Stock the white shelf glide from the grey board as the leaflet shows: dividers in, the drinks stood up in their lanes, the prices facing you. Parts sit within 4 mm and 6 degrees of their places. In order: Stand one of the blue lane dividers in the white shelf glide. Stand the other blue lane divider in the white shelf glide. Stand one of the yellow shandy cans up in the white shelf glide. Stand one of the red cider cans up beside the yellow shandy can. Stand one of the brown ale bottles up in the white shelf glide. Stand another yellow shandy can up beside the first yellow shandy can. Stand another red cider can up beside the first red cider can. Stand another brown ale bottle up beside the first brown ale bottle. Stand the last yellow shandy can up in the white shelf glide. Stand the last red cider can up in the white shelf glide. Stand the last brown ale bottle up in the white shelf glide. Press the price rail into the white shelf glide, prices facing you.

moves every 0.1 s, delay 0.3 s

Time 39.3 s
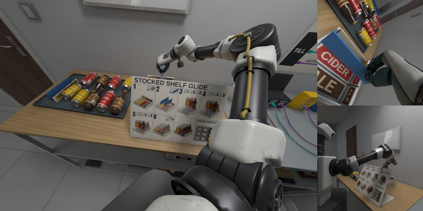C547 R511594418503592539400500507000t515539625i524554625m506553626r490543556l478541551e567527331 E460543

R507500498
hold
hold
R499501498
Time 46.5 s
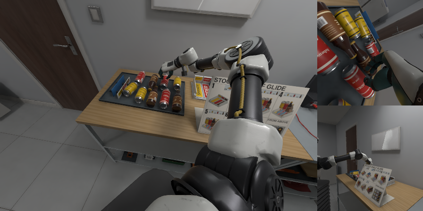C547 R517606420495593536400493506017t515531624i524563625m506563625r490540566l478539559e573534334 E460543

B532548504
B529544504
B526539503
B522532503
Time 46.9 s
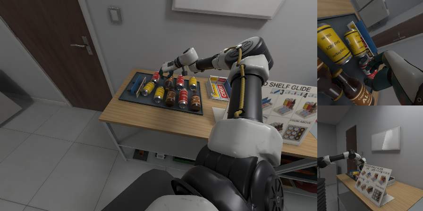C547 R517606420495593536400493506017t515531624i524563625m506563625r490540566l478539559e572535333 E460543

B519528502
B515522502
B510516501
B506509501
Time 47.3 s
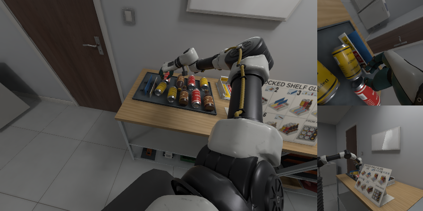C547 R518606420495593536400493506017t515531624i524563625m506563625r490540566l478539559e571535333 E460543

hold
hold
R490498502501502499500 B500500500
R477498506502505497500
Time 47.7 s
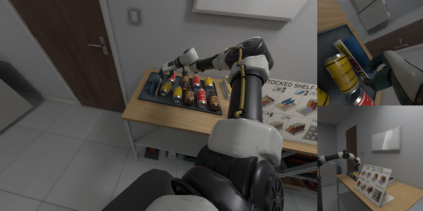C547 R518606420495593536400493506017t515531624i524563625m506563625r490540566l478539559e570535333 E460543

R463498510503508495500
R458498513504509495500
R464498512504508496500
R475498509503506497500
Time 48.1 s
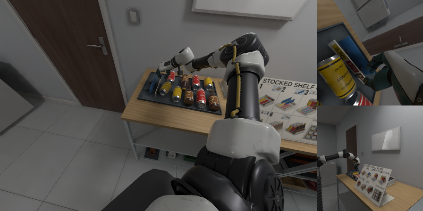C547 R511607422499593537401495510017t515531624i524563625m506563625r490540566l478539559e564533334 E460543

R488497504502504499500
R496497500
hold
hold
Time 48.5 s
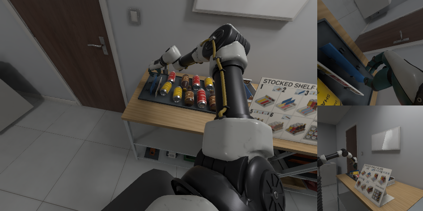C547 R498607427509591541402500521017t515531624i524563625m506563625r490540566l478539559e549529338 E460543

hold
hold
R500504498
R501511498
R501517498
